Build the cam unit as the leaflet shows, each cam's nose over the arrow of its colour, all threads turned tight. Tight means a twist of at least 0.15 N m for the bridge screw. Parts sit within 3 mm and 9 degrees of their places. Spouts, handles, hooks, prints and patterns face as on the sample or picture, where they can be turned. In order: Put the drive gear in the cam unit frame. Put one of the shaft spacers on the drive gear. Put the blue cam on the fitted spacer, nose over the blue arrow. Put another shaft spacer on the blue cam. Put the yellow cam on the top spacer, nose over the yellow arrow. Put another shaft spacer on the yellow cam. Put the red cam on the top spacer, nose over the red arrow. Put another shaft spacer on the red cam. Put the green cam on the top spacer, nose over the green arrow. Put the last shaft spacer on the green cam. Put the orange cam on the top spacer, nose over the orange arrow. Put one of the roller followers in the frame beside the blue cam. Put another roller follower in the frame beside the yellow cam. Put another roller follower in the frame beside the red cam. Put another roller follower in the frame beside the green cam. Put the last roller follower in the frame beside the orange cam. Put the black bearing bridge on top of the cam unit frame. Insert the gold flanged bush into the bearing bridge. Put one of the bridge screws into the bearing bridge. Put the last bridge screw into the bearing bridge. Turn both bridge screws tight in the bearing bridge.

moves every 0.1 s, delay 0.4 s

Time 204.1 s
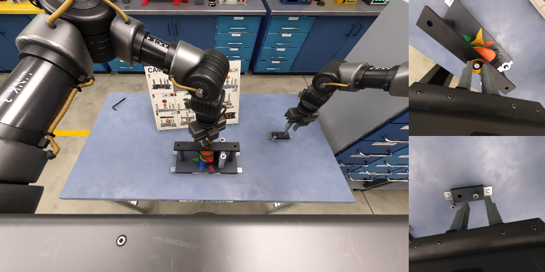C557 R601655353500600500600500509032e624550307 L502629319500600500587500549019e448533325 E500557

L498502502
L497503500
L497503498
L499503498
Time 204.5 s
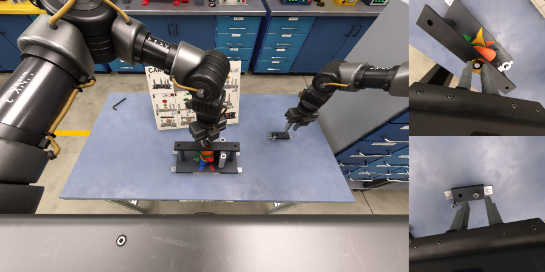C557 R601655353500600500600500509032e624550308 L503629319500600500587500549018e449534325 E500557

L501503498
L501503499
L501504500
L500506500
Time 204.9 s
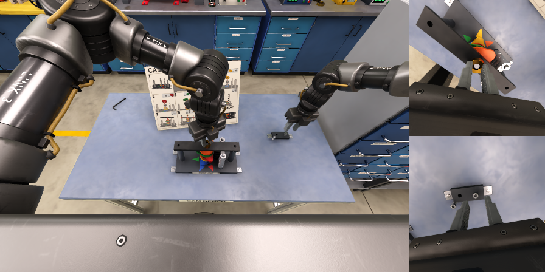C557 R601655353500600500600500509032e624550308 L502629319500600500587500549019e447534325 E500557

L500509500
L500512500
L500513500
hold
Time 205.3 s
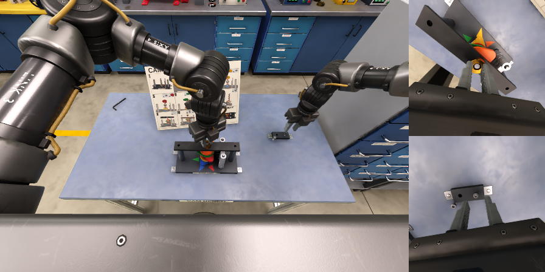C557 R601655353500600500600500509032e624550308 L503629319500600500587500549018e448534325 E500557

hold
R500505502
R499510503
R499518503
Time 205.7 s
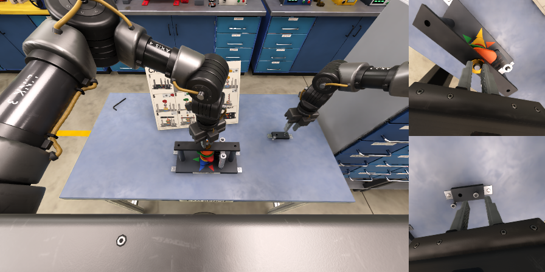C557 R601655353500600500600500509032e624550308 L503631319500600500587500549018e449536326 E500557

R499522503
R499520502
R500514502
R500508501
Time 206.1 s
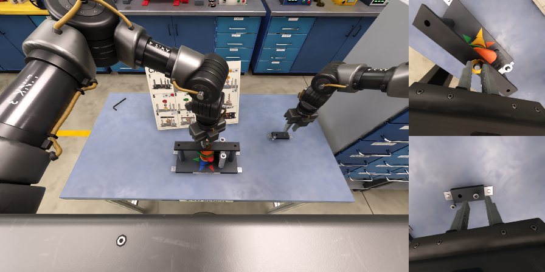C557 R601656353500600500600500509032e624551309 L503631319500600500587500549018e448536326 E500557

hold
hold
R500500502500500500469
hold
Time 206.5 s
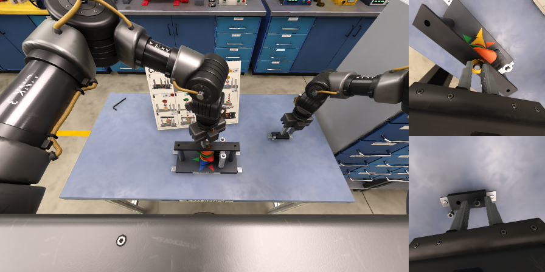C557 R601664354500600500600500509032e621556310 L503631319500600500587500549018e448536326 E500557

hold
hold
hold
hold
hold
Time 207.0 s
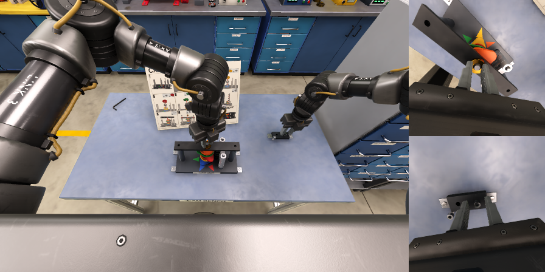C557 R601664354500600500600500509031e621557310 L503631319500600500587500549018e448536326 E500557

hold
hold
R501501501
R501502502
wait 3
R500495501 L500504500
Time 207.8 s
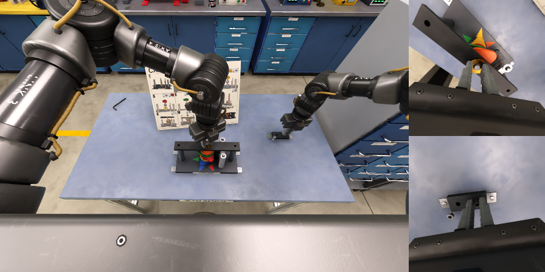C557 R601664354500600500600500509012e621557310 L503631319500600500587500549018e448536326 E500557

R499486501500499500500 L499498500500499500500
R492472499500494500500 L496487500500497500500
R482462495500488500500 L489477500500493500500
R468459491500483500500e495468503 L475476499500488500500
R457464488499480500500 L463483499500483500500
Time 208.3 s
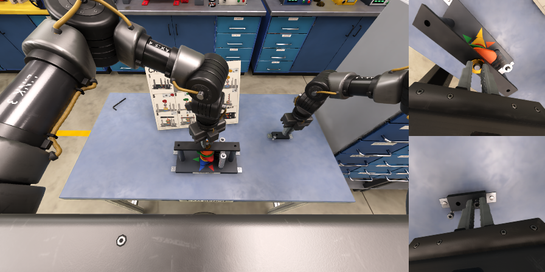C557 R601663354500600500600500509012e621556310 L503631319500600500587500549018e448536326 E500557

R450470487499479500500 L456489500500480500500
R448475486499479500500 L453493502500479500500e454493497
R448478486499479500500 L454494502500479500500e455486493
R448480486500480500500 L455495500500480500507e458482490
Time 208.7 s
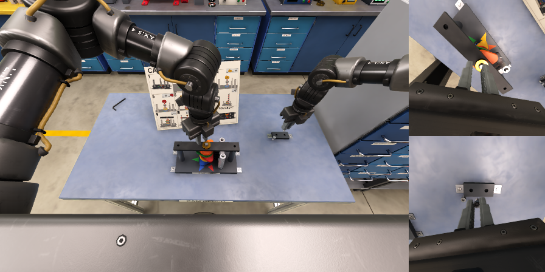C557 R591649352500600501596500527012e622547309 L496624319500600500580500559018e442531326 E500557

R447481485500480500500 L455496499500480500500e457488489
R446482485500480500500 L454497499500480500500e455495488
R446484485499480500500 L454498500499479500500e455499486
R444485486499479501500 L453498501499479500500
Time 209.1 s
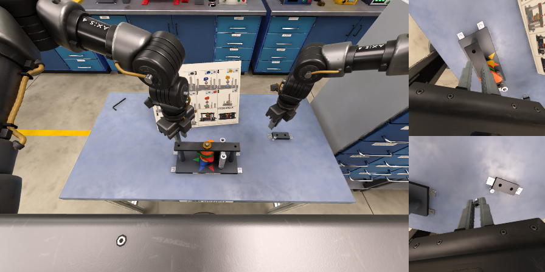C557 R571638345500600500584500554012e614538313 L478620319500600500559500580018e424527324 E500557

R445487485499479500500 L454499500500479500500
R446487484500480500500 L455499500500480501500
R445487484500479500500 L454500500500480501500
R444488484500479501500e450487505 L454501500500480500500
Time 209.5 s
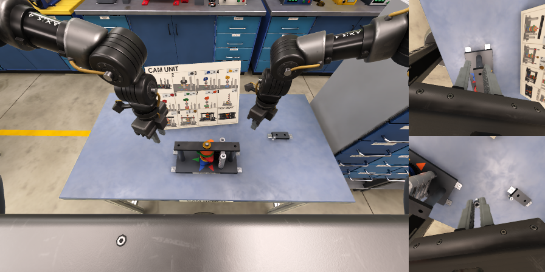C557 R549631340500600500565499576012e600532319 L459619319500600500533500594025e406524319 E500557

R444490485500480501500e450490503 L455502499500480500500
R444491485500480500500e448493501 L455503500500480500500
R444493485500479500500e447495498 L460504500500482501500
R444494485500479500500 L468505500500485501500
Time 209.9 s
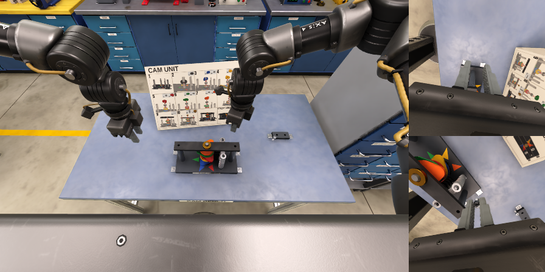C557 R526626333501600500540500592012e581528324 L440619319500600500505500600025e387525310 E500557

R444496484500480501500 L479506500500489500500
R445498484500480501500 L488506501500493500500
R450503486500481500500
R457508489500484500500
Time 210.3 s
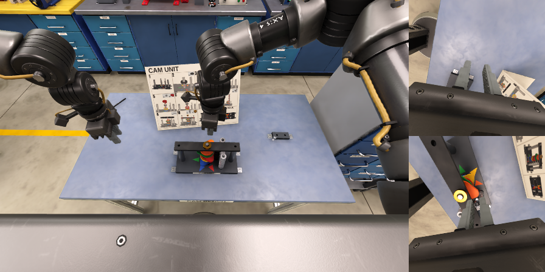C557 R504622327501600500511500599012e560525324 L423620319500600500479500598025e372528299 E500557

R472511493500489501500 L501500500
R486511496500493501500
R497506499
hold
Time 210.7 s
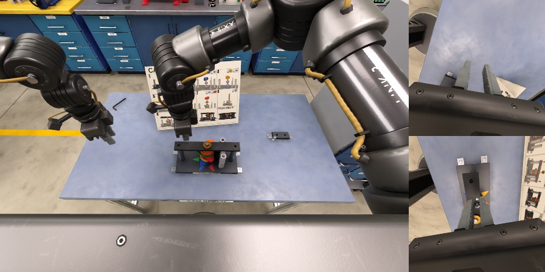C557 R482622321501600500484500599012e539524320 L418622319500600500470500595025e367530295 E500557

R501500500
hold
hold
hold
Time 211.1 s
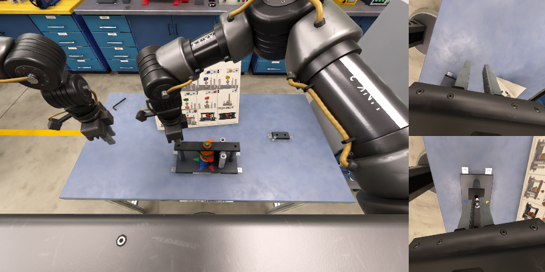C557 R476626319500600500475500597012e530528318 L418622319500600500470500595025e367530295 E500557

hold
R501499499
hold
hold
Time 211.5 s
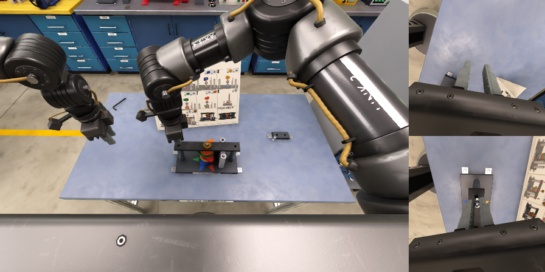C557 R476626319500600500476500597012e531528318 L418622319500600500470500596025e367530295 E500557

hold
R499502499500499500500
R499506499
R499511499
R499514499
R499512499
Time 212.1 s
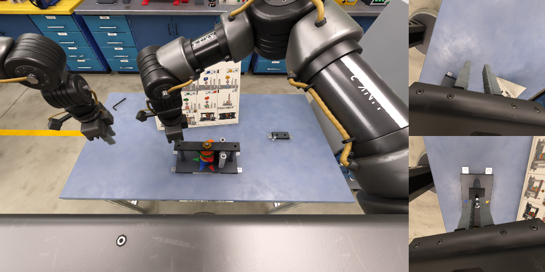C557 R476626319500600500476500597012e531527318 L418622319500600500470500595025e367530295 E500557

R500508499
R501504500
hold
R501500499
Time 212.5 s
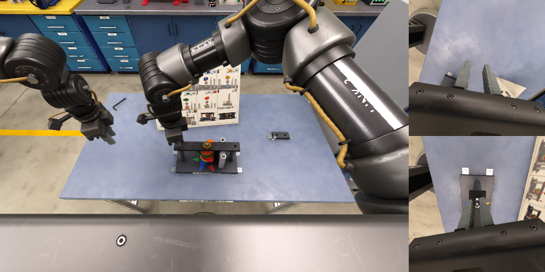C557 R476630319500600500475500597012e530530318 L418622319500600500470500595025e367530295 E500557

hold
hold
R501501499500500500512
hold
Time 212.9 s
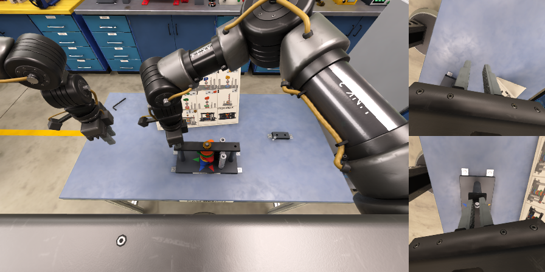C557 R475632319500600500475500597011e530532318 L418622319500600500470500596025e367530295 E500557

hold
hold
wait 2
R500495500
R500489500
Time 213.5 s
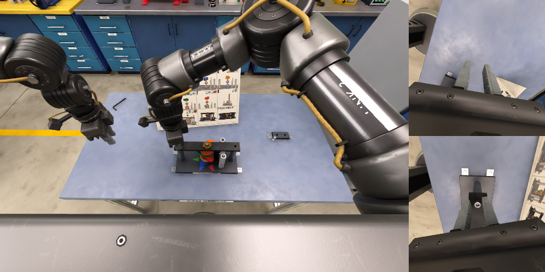C557 R476632319500600500475500597023e529532319 L418622319500600500470500595025e367530295 E500557

R509485502
R527486507500501500500
R543490512500502500500
R554494514500502500500
R558498515500502500500e551491509
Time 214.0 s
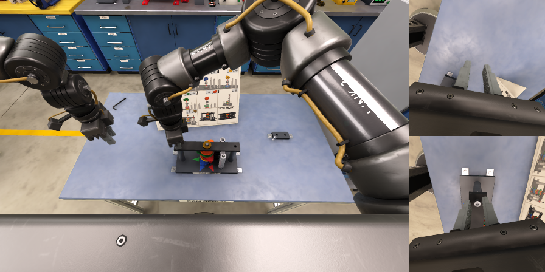C557 R476630319500600500475500597023e530531318 L418622319500600500470500596025e367530295 E500557

R559501515500502500500e553494507
R559503515500503499500e552495504
R558504514
R558505515499502500508
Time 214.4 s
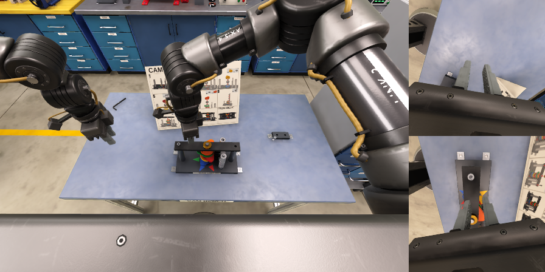C557 R490626323500600501477499597023e544526322 L418622319500600500470500595025e367530295 E500557

R557506515499502500500
R559508515500503500500
R558509515
R557510515500502500500
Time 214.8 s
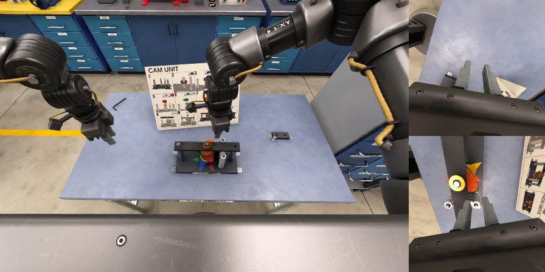C557 R515627329500600501480499598023e566524324 L418622319500600500470500595025e367530295 E500557

R556511515500503499500
R556513515e545515487
R555516515500502500500
R555519514500502500500e541524485
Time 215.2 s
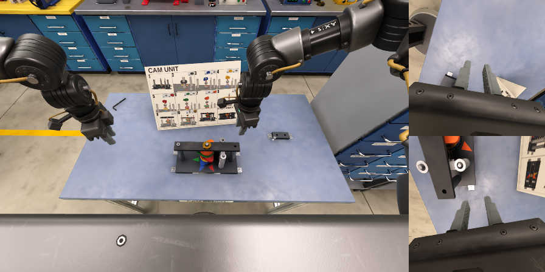C557 R538630335499600500483500599031e588526322 L418622319500600500470500596025e367530295 E500557

R554523514500503500500e536524485
R549528512e527526488
R542533511501502499500e520528491
R530533508501502499500e513530494
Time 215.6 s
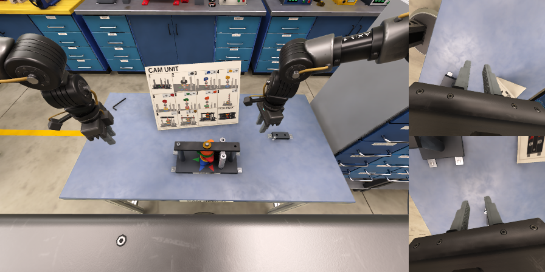C557 R561635341500600500486500599031e606532317 L418622319500600500470500595025e367530295 E500557

R516528504e507525497
R506518502
R501507501
hold
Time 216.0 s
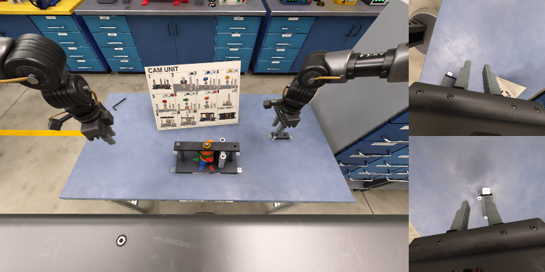C557 R581647347500600500489500599031e618543312 L418622319500600500470500595025e367531295 E500557

hold
hold
R500504499500501500500
R499510498
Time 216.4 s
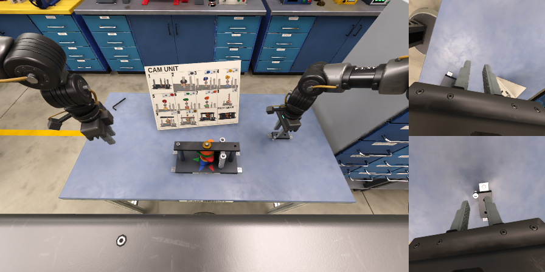C557 R586654348500600500490500600031e619549311 L418622319500600500470500595025e367530295 E500557

R499517497
R499521498
R500520499
R500515500
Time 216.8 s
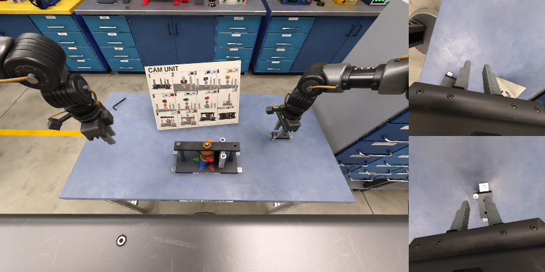C557 R585655348500600500491500600031e619550311 L418622319500600500470500595025e367530295 E500557

R500507500
hold
hold
R500499500500500500469
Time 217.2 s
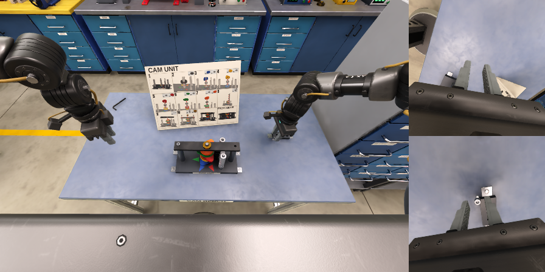C557 R585662347500600500491500600031e618555312 L418622319500600500470500595025e367530295 E500557

R500500500
hold
hold
hold
hold
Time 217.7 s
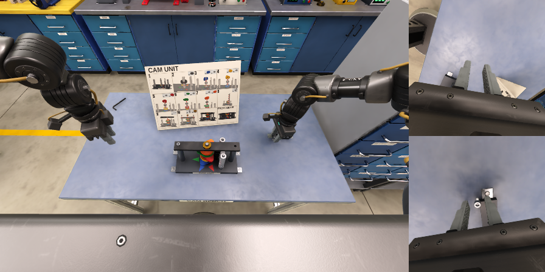C557 R585664347500600500491500600031e618556312 L418622319500600500470500595025e367530295 E500557

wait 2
R500494500 L503497500500498500500
R500486500500499500500 L508493500500496500500e508491505
R497474498500495500500 L521491499500493500500
R492465495500490500500 L535491499500490500500
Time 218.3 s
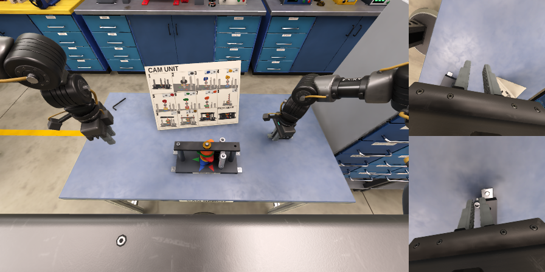C557 R585664347500600500491500600012e618556312 L418622319500600500470500595025e367530295 E500557

R482459491500485500500 L548493500500487500500
R473458486499482500500 L555496501500485500500
R464461482499480500500 L559499501500483500500e554492534
R459466479499479500500 L559501501500483500500e557494531
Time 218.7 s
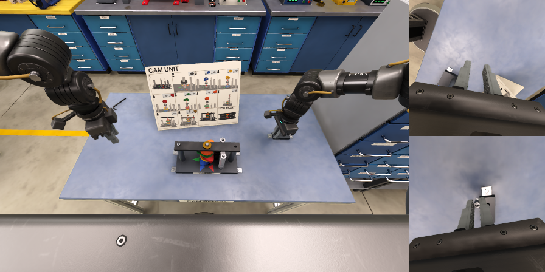C557 R584657347500600501486500599012e619553312 L424620319500600500463500593025e370528298 E500557

R455470477499479500500 L560502500500483499500e558498527
R453473476500479500500 L558505499500483499500e556503523
R452476475500480500500 L552508500500485499500
R450479475499479500500e462480514 L544510500500487500500
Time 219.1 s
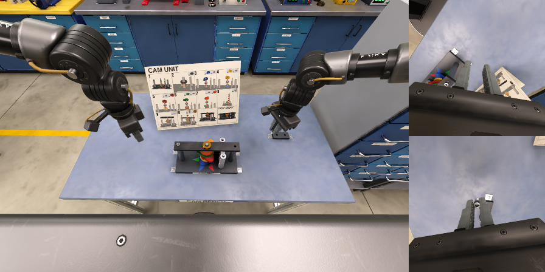C557 R572641341500600500462500592012e617541312 L446618319499600500444499583025e388524311 E500557

R450482475499480500500e460481513 L528510500500491500500
R450485475500480500500 L514509500500494499500
R455490477500483500500 L504506500
R463494481499486500500
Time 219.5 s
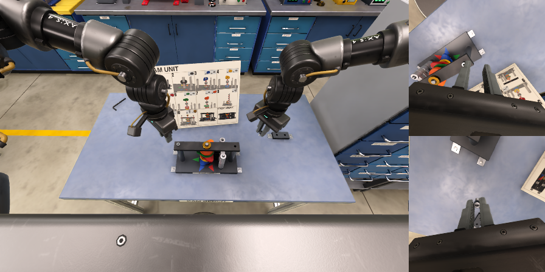C557 R553630331500600501436500577012e607533317 L469621320500600500427500569025e412525321 E500557

R476500487499490501500
R488504493500494501500
R496504498500497501500
R499502499
